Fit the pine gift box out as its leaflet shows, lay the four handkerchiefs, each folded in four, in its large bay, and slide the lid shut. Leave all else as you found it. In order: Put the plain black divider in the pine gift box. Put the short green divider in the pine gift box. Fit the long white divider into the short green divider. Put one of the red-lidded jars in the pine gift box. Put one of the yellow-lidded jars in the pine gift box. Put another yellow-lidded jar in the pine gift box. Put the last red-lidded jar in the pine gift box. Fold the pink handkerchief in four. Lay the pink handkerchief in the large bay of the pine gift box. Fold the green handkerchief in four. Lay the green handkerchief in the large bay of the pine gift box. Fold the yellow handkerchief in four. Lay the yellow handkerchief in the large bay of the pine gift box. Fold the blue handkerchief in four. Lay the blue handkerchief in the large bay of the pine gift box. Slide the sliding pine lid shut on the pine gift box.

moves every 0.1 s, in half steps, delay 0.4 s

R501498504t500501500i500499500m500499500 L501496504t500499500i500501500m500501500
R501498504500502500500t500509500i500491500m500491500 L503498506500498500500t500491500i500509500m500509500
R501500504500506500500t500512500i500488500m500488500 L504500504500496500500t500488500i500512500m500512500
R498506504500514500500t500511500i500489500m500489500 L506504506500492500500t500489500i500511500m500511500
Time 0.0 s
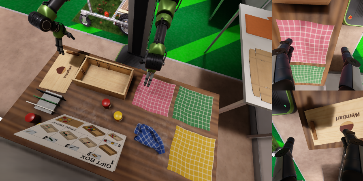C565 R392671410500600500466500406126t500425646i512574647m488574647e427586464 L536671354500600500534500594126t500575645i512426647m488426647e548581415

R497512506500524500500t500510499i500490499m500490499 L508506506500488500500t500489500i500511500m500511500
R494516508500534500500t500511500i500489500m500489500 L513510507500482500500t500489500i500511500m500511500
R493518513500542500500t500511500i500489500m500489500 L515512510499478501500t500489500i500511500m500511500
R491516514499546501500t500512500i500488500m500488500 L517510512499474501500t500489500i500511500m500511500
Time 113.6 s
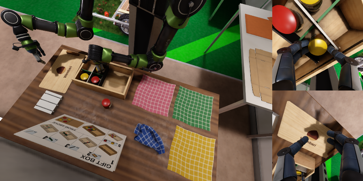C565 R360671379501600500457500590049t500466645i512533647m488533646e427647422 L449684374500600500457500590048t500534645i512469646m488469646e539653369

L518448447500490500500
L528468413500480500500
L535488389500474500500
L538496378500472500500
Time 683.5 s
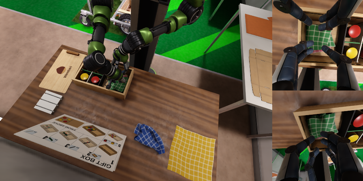C565 R484667339506597521404500529015t500484645i512515647m488515647e465598418 L486667356491595470404500529021t500520645i512482647m488482646e580601414

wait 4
R500496500t500493500i500507500m500507500 L500500503
R500492497t500490500i500510500m500510500 L500504503
R499484493496500501500 L499508501503500500500
R497476489494500503500i500505500m500505500 L497512503
R496468484491500503500 L497514503504500499500
R496462482491500503500 L496518504506500497500
R496460479490500501500 L494520503
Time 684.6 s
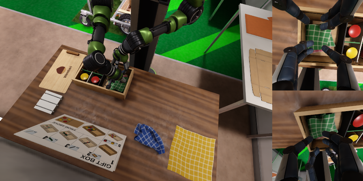C565 R484666339506597521404500529028t500477646i512522647m488522647e465597417 L486667356491595470404500529021t500520645i512482647m488482646e580601414

R495458477490500501500 L494522503506500497500
R495458474489500503500 L494524503506502497500
R495458474489500503500 L496526504507502499500
R496462479487500504500 L496532504509500497500
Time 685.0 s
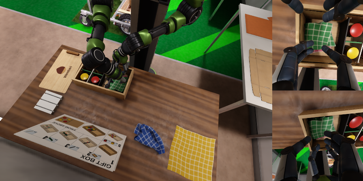C565 R483661336505598517404500529034t500474645i512525647m488525647e466598418 L486670357492596473404500529021t500520645i512482647m488482646e579601413

R498466480486500505500 L496540504510498496500
R498470483484500507500 L494544503511498495500
R499474484484500507500 L494546503513500493500
R499474484484500507500 L496546501513500493500
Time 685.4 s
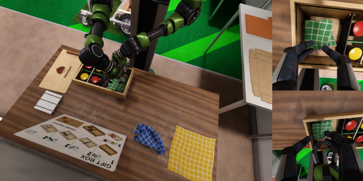C565 R482654331504599511404501529034t500474645i512525647m488525647e465597417 L485674357493597477404500529021t500520645i512482647m488482646e576601411

R499476484484500507500 L496546501513500493500
R499478487486500505500 L496542501510500493500
R499482487487500504500 L496536501509500495500
R499486493 L496526501
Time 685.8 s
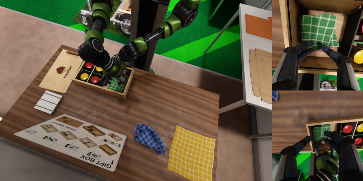C565 R482650328500600502404500529034t500474645i512525647m488525647e466598418 L484682357496599483404501529021t500520645i512482647m488482646e572601408

R500490494493500501500 L499518501504500499500
hold
hold
hold
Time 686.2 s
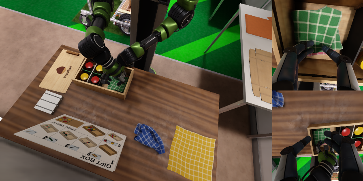C565 R481646325497600494404499529034t500474645i512525647m488525647e466598420 L483689357500599489404503529021t500520645i512482647m488482646e566601405

hold
L501500501
L501502501
L501504501
L501504501
L501506501
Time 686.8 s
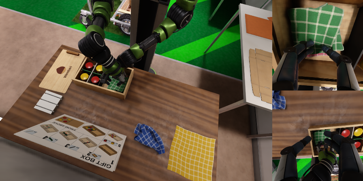C565 R481645324497600492404500529034t500474645i512525647m488525647e466598420 L483690357500600491404503529021t500520645i512482647m488482646e565601404

L501506501
L501506501
L500504503
L499504501
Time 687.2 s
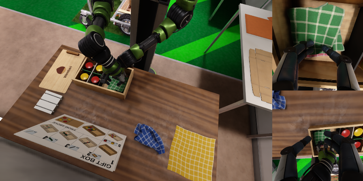C565 R481645324497600492404500529034t500474645i512525647m488525647e466598420 L483691357500600491404503529021t500520645i512482647m488482646e565601403

L499504501
L500504500
L501506501
hold
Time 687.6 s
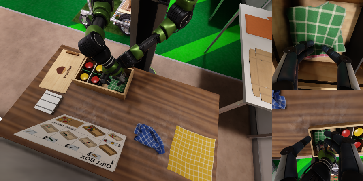C565 R481645324497600492404500529034t500474645i512525647m488525647e466598420 L483692357500600491404503529021t500520645i512482647m488482646e564601403

L501504501
L500504500
L500506500
hold
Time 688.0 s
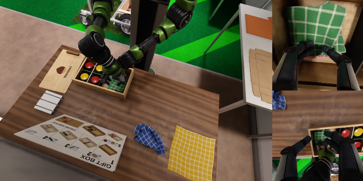C565 R481645324497600492404500529034t500474645i512525647m488525647e466598420 L483693357500600491404503529021t500520645i512482647m488482646e564601403

L501504501
L501504501
L501506501
hold
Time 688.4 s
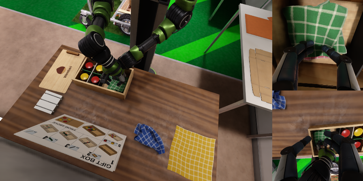C565 R481645324497600492404500529034t500474645i512525647m488525647e466598420 L483694357500600491404503529021t500520645i512482647m488482646e563601402

hold
hold
hold
Lt500499500
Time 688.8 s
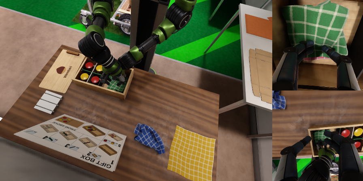C565 R481645324497600492404500529034t500474645i512525647m488525647e466598420 L483695357500600491404503529020t500520645i512482647m488482646e563601402

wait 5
L494500503
L489500503
L484500504
L483500505t500501500
L483500505
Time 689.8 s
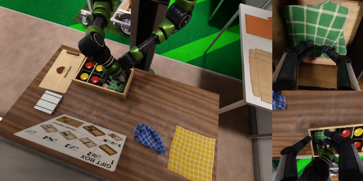C565 R481645324497600492404500529034t500474645i512525647m488525647e466598420 L483695357500600491404503529020t500519645i512482647m488482646e563601402

L483498505
hold
L494498503
hold
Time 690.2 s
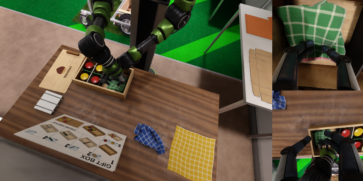C565 R481645324497600492404500529034t500474645i512525647m488525647e466598420 L480696357500600491404503529020t500519645i512482647m488482646e561601401

hold
hold
hold
L501496501
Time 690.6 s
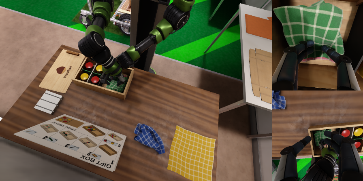C565 R481645324497600492404500529034t500474645i512525647m488525647e466598420 L478695358500600490404503529020t500519645i512482647m488482646e560601400

L501494501
L500490503
L497490503
L493492504
L489494503
L487496504
L487498504
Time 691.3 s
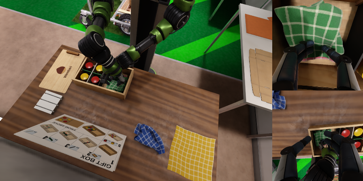C565 R481645324497600492404500529034t500474645i512525647m488525647e466598420 L478695358500600491404503529020t500519645i512482647m488482646e560601401

L489498505
L491498503
L494498503
hold
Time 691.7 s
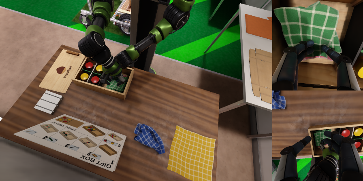C565 R481645324497600492404500529034t500474645i512525647m488525647e466598420 L477694358500600491404503529020t500519645i512482647m488482646e559601400

hold
hold
hold
hold
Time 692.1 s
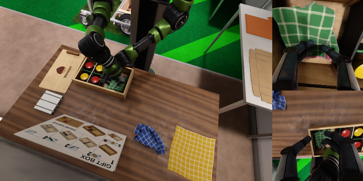C565 R481645324497600492404500529034t500474645i512525647m488525647e466598420 L475694358500600491404503529020t500519645i512482647m488482646e558600400

hold
L506498503499500501500
L507496504496500504500
L511494506494500508500
L513492507491500511500
L515492507493500513500
L515492507491500514500
L515494507491502514500
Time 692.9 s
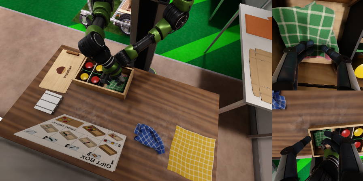C565 R481646324497600492404500529034t500474645i512525647m488525647e466598420 L475693359500599490404503529020t500519645i512482647m488482646e559600400

L515498507491502514500
L515498505491502514500
L517502506493502513500
L515504507491502514500
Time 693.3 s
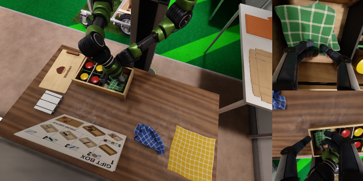C565 R481645325497600492404500529034t500474645i512525647m488525647e466598420 L477692359493599486404497529020t500519645i512482647m488482646e565601404

L515506507493502513500
L511506506
L508508503
L503508503
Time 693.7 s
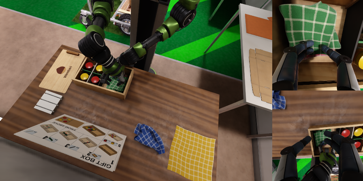C565 R481645324497600492404500529034t500474645i512525647m488525647e466598420 L480692360485597481405491530020t500519645i512482647m488482646e570601407

L501508501
hold
L500504503
hold
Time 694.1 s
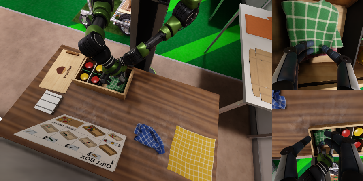C565 R481645325497600492404500529034t500474645i512525647m488525647e466598420 L482693361480595478406487531020t500519645i512482647m488482646e573601409

hold
hold
L499498501
L494498503
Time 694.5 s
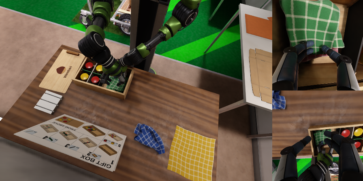C565 R481645324497600492404500529034t500474645i512525647m488525647e466598420 L482694361480595478406487531020t500519645i512482647m488482646e573601409

L490498504
L487500504
L486500505
L486500505
L486498505
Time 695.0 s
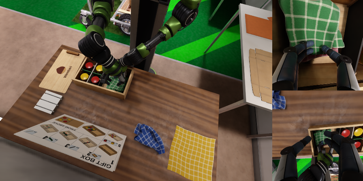C565 R481645324497600492404500529034t500474645i512525647m488525647e466598420 L481694361480595478406487531020t500519645i512482647m488482646e572601409

L486498505
L486498505
L489500505
hold
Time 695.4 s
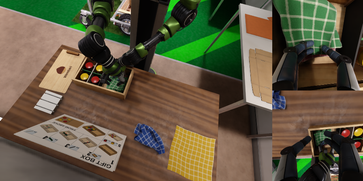C565 R481645324497600492404500529034t500474645i512525647m488525647e466598420 L479695361480595478406487531020t500519645i512482647m488482646e571601408

hold
hold
hold
L497498503
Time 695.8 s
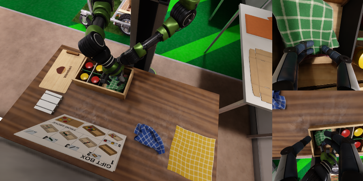C565 R481645324497600492404500529034t500474645i512525647m488525647e466598420 L477695362480595478406487532020t500519645i512482647m488482646e570601407

L494498503
L491500503
L489500503
L489500503
L489500503
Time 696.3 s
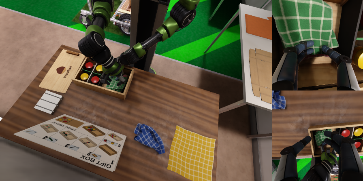C565 R481645324497600492404500529034t500474645i512525647m488525647e466598420 L476695362480595478406487531020t500519645i512482647m488482646e569601407

hold
hold
hold
L500498503
